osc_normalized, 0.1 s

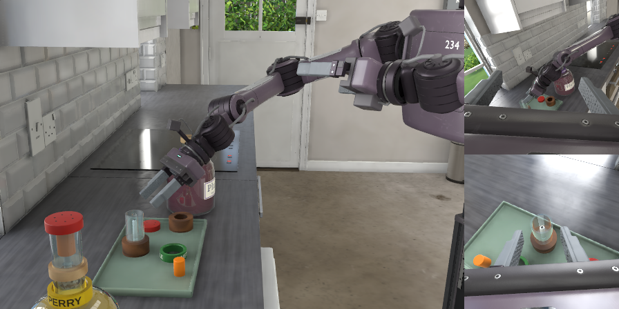R 731 -179 1036, 78 13 -61, 16 -99 0, 52. L 473 93 1323, 34 -94 -7, -89 -30 -34, 110. Camera 943 849 1441, -35 -89 -28, -93 36 1

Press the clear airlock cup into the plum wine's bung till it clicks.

[0.048, 0.007, -0.069, 0.000, 0.000, 0.000, 0.05, 0.000, 0.000, 0.000, 0.000, 0.000, 0.000, -1.00]
